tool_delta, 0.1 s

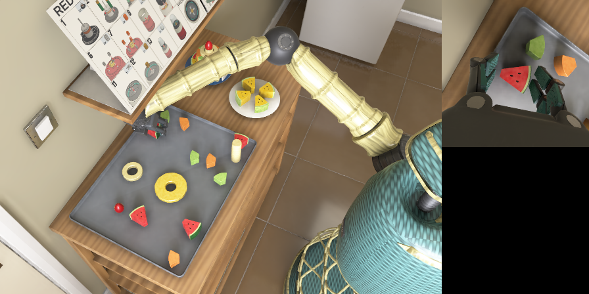R -223 1142 824, 9 91 40, 98 -1 -20, 72. Camera 2036, 1 84 54, 100 -1 0

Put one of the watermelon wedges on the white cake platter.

R500501501500500500475
